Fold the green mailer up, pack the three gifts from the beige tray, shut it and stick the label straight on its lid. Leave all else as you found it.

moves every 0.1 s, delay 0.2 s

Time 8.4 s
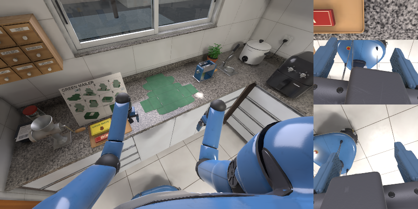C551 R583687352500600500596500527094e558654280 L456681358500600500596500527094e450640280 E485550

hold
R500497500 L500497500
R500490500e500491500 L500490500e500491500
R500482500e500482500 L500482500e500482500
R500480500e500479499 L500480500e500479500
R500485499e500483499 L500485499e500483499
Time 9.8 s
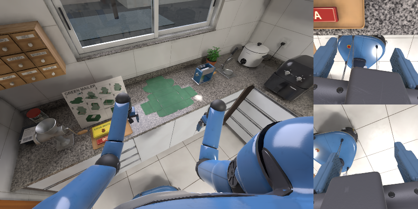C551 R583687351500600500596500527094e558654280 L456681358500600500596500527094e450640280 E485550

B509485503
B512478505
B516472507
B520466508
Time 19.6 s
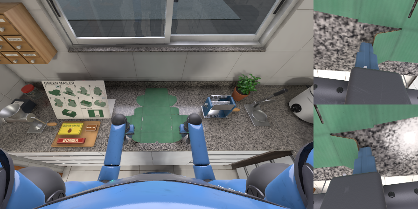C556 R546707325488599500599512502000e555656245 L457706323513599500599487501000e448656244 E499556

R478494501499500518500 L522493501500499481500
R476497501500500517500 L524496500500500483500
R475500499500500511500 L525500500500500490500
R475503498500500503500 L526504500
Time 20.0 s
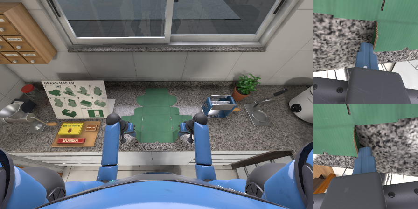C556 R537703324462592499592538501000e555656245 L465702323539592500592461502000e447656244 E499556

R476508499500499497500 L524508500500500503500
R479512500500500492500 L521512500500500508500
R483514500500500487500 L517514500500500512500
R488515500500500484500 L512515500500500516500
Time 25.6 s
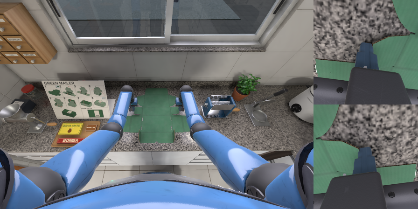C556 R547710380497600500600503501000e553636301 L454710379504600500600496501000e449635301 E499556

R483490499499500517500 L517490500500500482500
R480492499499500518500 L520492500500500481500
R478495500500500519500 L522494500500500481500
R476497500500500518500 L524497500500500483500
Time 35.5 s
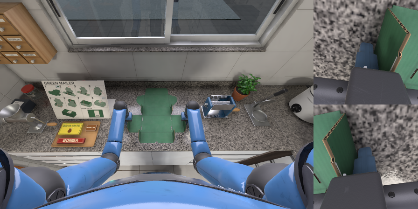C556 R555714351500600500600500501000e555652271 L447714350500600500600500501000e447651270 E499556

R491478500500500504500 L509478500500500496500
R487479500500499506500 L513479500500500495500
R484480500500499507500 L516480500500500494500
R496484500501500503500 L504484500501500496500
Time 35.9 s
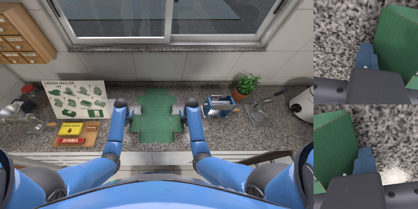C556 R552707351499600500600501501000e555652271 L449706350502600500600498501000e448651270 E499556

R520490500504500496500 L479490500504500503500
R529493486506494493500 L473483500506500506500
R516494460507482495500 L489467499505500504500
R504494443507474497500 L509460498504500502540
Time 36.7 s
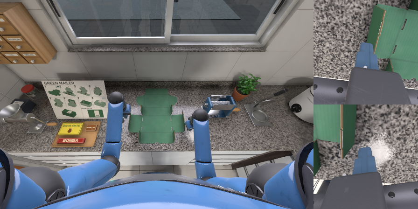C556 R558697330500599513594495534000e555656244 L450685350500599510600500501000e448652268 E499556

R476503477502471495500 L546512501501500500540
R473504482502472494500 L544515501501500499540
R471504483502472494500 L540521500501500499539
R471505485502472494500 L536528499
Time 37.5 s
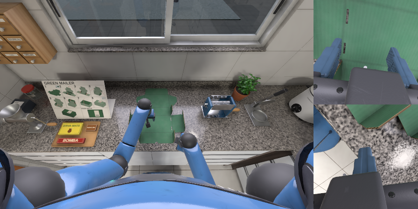C556 R537700308501597524530477592000e565651219 L486699350500599514600500501080e457651268 E499556

R493506507501490498500 L509514500
hold
L500499499
hold
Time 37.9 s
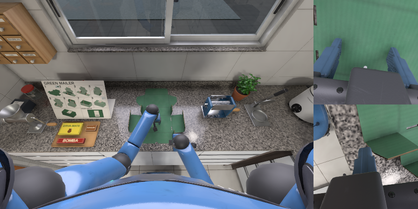C556 R531704310500596528499472596000e566652223 L495711350500599513600500501080e460650269 E499556

L500500500
hold
R501500501
R501500500
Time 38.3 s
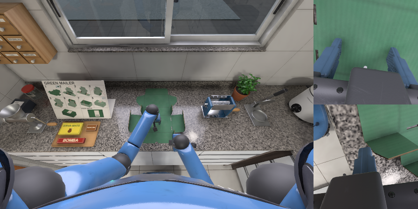C556 R531704311500596528499472596000e566652223 L495711350500599514600500501080e460651270 E499556

hold
hold
R500500500 L500505498
R500500501 L501510498
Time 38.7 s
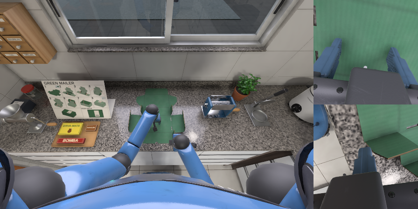C556 R531704311500596528499472596000e566652223 L495711350500599514600500501080e460650269 E499556

R501500502 L501511498500499500500
R501499503500499500500 L500509500
R500499506
R500497509 L500509499
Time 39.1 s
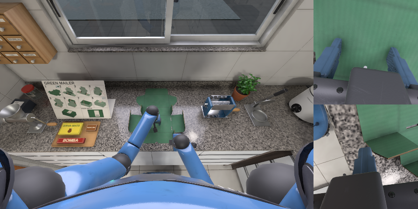C556 R531704311500596528499472596000e566652223 L495713350500599514600500501080e460651270 E499556

R500491514
R500484519
R500483525
R500486528 L500509499
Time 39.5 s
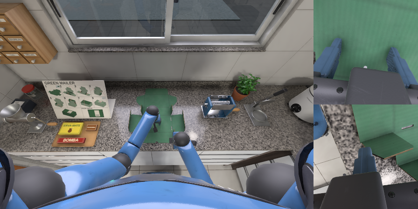C556 R531702315500596527498473596000e564653227 L495713351500599514600500501080e461651271 E499556

R500490531498500500500
R500494533496500500500
R500499535494501500500
R501505536492501500500
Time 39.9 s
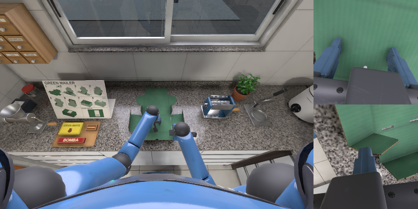C556 R531695325500596526498474596000e559655237 L495713351500599515600500502080e461650271 E499556

R501512535491500500500
R501514533491500500500
R501501531497500500500
R501484534504500500500
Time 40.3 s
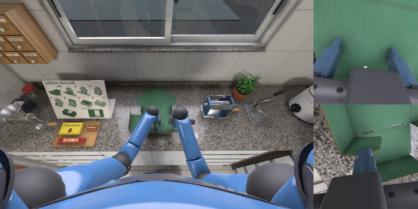C556 R531694340500599516499484599000e553655256 L495713351500599515600500502080e461651271 E499556

R500484546505500500500
R499495555503500500500
R499500560503500500500
R499502561503500500500
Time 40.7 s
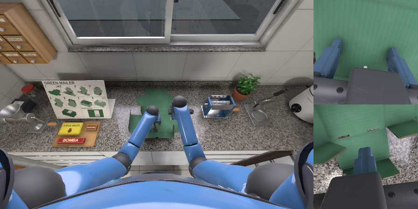C556 R531690352500599517499483599000e549652270 L495713350500599514600500502080e461650270 E499556

R500504560503500500500
R500508555503500500500
R499526538
R499541518
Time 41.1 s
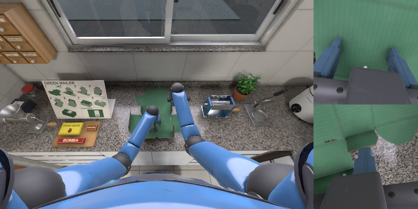C556 R530691378500598520499480598000e546642292 L495713350500599514600500502080e461650270 E499556

R500531502
R501511493502500500500
R500496489503500500500
R500488488504500500500
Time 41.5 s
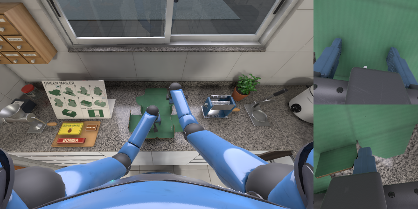C556 R530703391500598522499478598000e545636300 L495713350500599514600500502080e461650270 E499556

R500487484505500500500
R500488481505500500500
R500489478506500500500
R500491477507500500500
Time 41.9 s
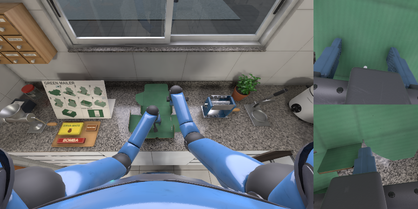C556 R530698386500596529499471596000e546643291 L495713350500599514600500502080e461650270 E499556

R500495476505500500500
R500498475503500500500
R500502474
R500507474
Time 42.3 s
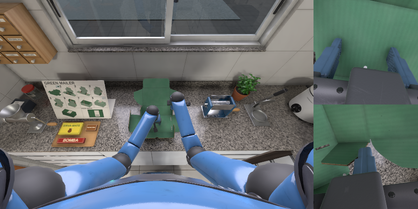C556 R530693377500592540499460592000e548650277 L495713350500599514600500502080e461650270 E499556

R500512476
R500515479
R500516487
R500514496 L499505499500500500490
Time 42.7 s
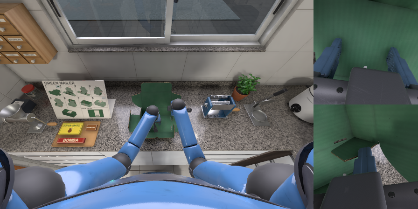C556 R530693368500591542499458591000e550653266 L495713350500599514600500502080e461650271 E499556

R500512501 L497483496501501500500
L493458492503503500466
L489452491505511503500
L486460488505521506500
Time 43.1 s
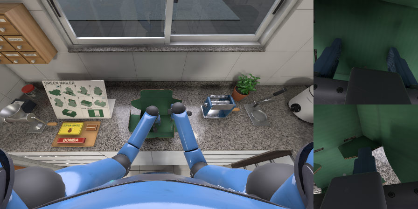C556 R530695363500591542499458591000e551654263 L494710349500599516600500501080e460651269 E499556

L487472488503526507500
L488482490502528507500
L488488491502528508500
L488491490502528508500
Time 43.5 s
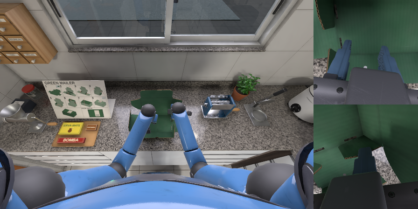C556 R530695363500591541499459591000e551654263 L489692344499597523596507474046e456654261 E499556

L489491490502528508500
L489492491502528508500
L489495491502528508500
L488498492502528508500
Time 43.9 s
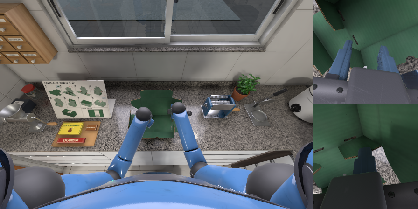C556 R530695363500591541499459591000e551654263 L484686338499596528575519436046e452655254 E499556

L486501494502527509500
L485506495502527509500
L485510496502528509500
L485512497502525509500
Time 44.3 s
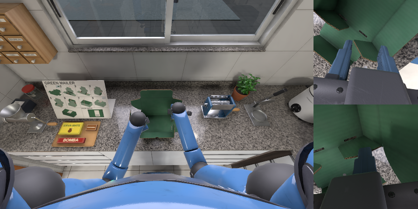C556 R530695363500591541499459591000e551654263 L478685334499595532538529412046e449656247 E499556

L491509500501515506500
L497504502500505502500
hold
hold
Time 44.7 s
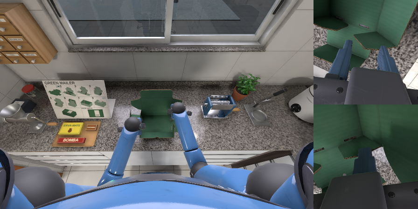C556 R530695363500591541499459591000e551654263 L473689331500594534502534406046e446656240 E499556

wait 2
L500501503
L500502504
hold
L501502504
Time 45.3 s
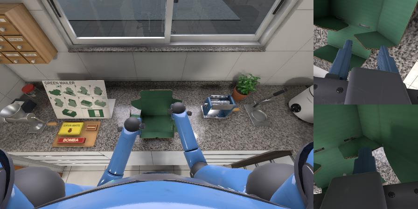C556 R530695363500591541499459591000e551654263 L473689331500594535502535406046e446656240 E499556

hold
hold
L500505505
L500509508
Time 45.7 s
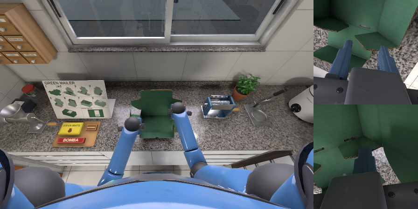C556 R530695363500591541499459591000e551654263 L473689332500594534502535406046e446656240 E499556

L500507511499499500500
L500503514
L500501518497500500500
L500503522494500500500
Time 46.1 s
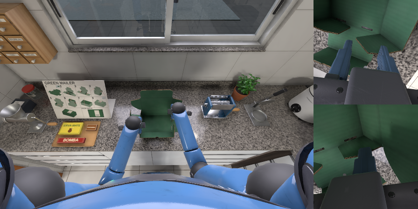C556 R530695363500591541499459591000e551654263 L473691335499594534502534406046e447656242 E499556

L500505524491500500500
L500508523489500500500
L500510522488500500500
L499512520487500500500
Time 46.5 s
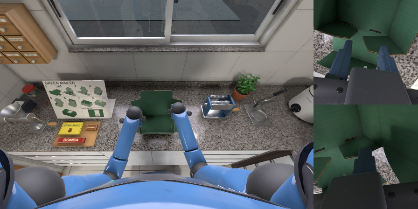C556 R530695363500591541499459591000e551654263 L473691343500597524502524403045e451655254 E499556

L499515518486500499500
L499516515487500499500
L500515509492500500500
L500513503498500501497
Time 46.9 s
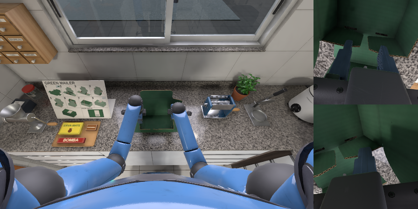C556 R530695363500591541499459591000e551654263 L472695351501600504502504400045e454651271 E499556

L500513501500500500500
R501507502499501501500
R504489496497508504500 L500513502
R508470491495517508500
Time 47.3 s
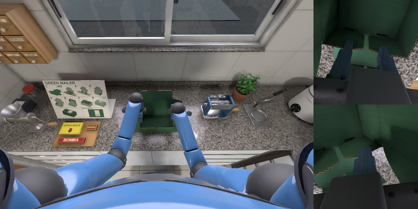C556 R530695363500591541499459591000e551654264 L472696353500600501502501400043e455650276 E499555

R511471489494522510500
R514485490493524511500
R515495493492525511500
R516498495492525511500
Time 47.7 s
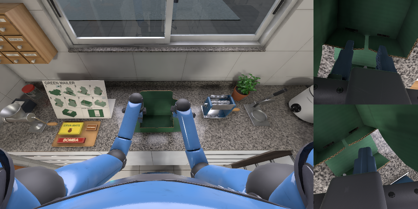C556 R534685357498594535528467590000e551654263 L472696352500600501503501400041e455650275 E499556

R516499495492524512500
R516500494492524511540
R515500495492524510540
R514501497491524510540
